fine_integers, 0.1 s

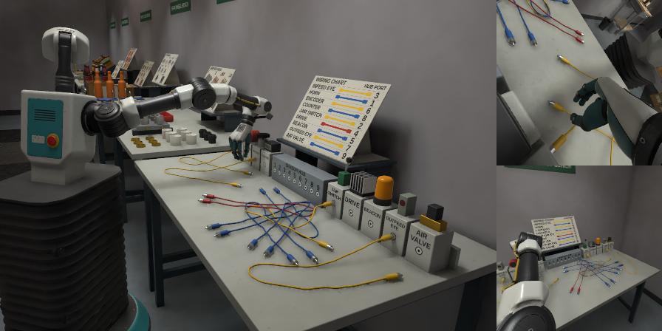R 428 -569 79, 10 -4 -99, -92 38 -10, 23, tips 15 27 124, 24 66 125, 6 66 125, -10 40 66, -21 39 59. Base. Camera -1116 -961 522, 93 22 -29, 24 -97 3
42796,-56937,7946,-17078,25624,-1319,2341,1497,2744,12419,2392,6588,12511,636,6582,12511,-984,3986,6587,-2148,3929,5934,0,0,0

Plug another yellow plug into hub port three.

42106,-58480,4328,-17083,25637,-1299,2337,1501,2715,12444,2394,6585,12513,634,6623,12479,-993,4064,6532,-2135,3920,5914,10,4,1
